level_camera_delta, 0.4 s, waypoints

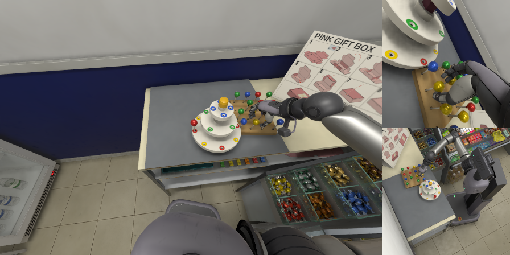R 250 411 307, 0 100 6, -52 -5 85, 34, tips 12 16 105, 20 62 105, 5 62 105, -8 34 56. Base. Head 9 56. Camera 510, 0 83 55, 100 0 0

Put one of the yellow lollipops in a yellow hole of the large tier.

R500510500501500500484t501509500i500493500m500491500r500500499 B500500500 E498498
